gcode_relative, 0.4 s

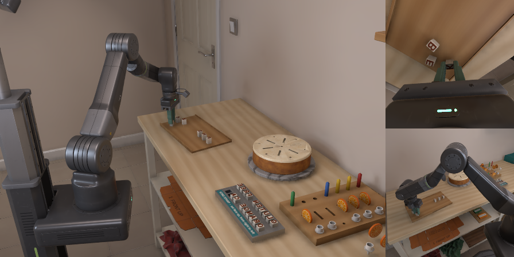R 337 577 38, 0 0 -100, -41 -91 0, 19. Base. Camera 340 -1179 802, 5 91 -42, 100 -7 -4

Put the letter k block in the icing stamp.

G91 G1 X2.0 Y-6.5 Z31.7 A0.0 B0.0 C0.0 S12.2
